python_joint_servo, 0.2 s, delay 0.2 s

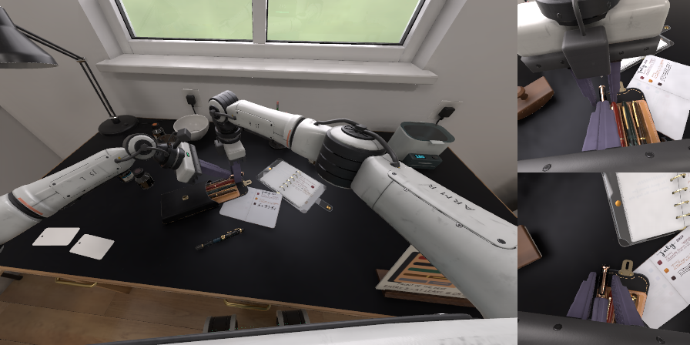R joints 80 -11 -83 39 -104 88 120, 559 48 18, 1 -1 -100, -95 -32 0, 29. L joints 58 44 -66 91 -87 52 -38, 548 81 37, 23 -67 -70, -95 -32 0, 0. Torso joints 266. Base. Camera 148 -5 483, 67 -4 -74, -7 -100 0
right.servo_j([1.399, -0.190, -1.449, 0.676, -1.809, 1.540, 2.102])
right.gripper.move(0.029)
left.servo_j([1.012, 0.771, -1.158, 1.596, -1.512, 0.902, -0.658])
left.gripper.move(0.000)
torso.move(0.266)
base.move(0.000, 0.000, 0.000)

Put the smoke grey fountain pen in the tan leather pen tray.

right.gripper.move(0.000)
left.servo_j([1.012, 0.765, -1.160, 1.593, -1.518, 0.899, -0.653])
